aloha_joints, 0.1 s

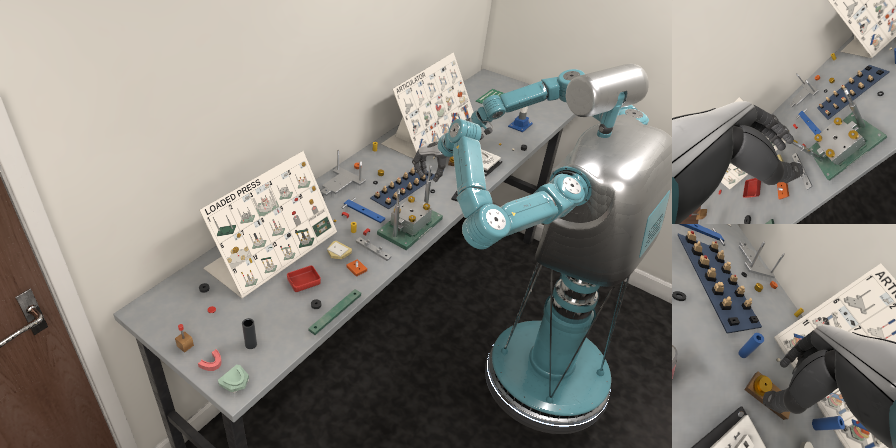R joints 99 34 -106 87 65 -43 44, 619 -137 70, 3 1 -100, 92 39 3, 27, tips 15 17 124, 15 76 125, 6 43 74. L joints 123 81 -83 124 85 -86 43, 433 348 298, 0 0 -100, -100 1 0, 30, tips 15 -24 125, 24 -69 126, 6 -69 125. Torso joints 291. Base. Camera -367 1674 1388, 51 -57 -64, -75 -66 0
[2.139, 1.406, -1.453, 2.162, 1.491, -1.507, 0.752, 0.31, 0.015, -0.024, 0.125, 0.024, -0.069, 0.126, 0.006, -0.069, 0.125, 1.725, 0.600, -1.849, 1.514, 1.133, -0.747, 0.761, 0.29, 0.015, 0.017, 0.124, 0.015, 0.076, 0.125, 0.006, 0.043, 0.074, 0.291, 0.000, 0.000, 0.000]

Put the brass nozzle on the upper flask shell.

[2.135, 1.406, -1.455, 2.161, 1.490, -1.503, 0.750, 0.31, 0.015, -0.024, 0.125, 0.024, -0.070, 0.126, 0.007, -0.070, 0.126, 1.709, 0.597, -1.858, 1.506, 1.110, -0.724, 0.767, 0.29, 0.015, 0.017, 0.124, 0.015, 0.077, 0.125, 0.006, 0.043, 0.075, 0.292, 0.000, 0.000, 0.000]
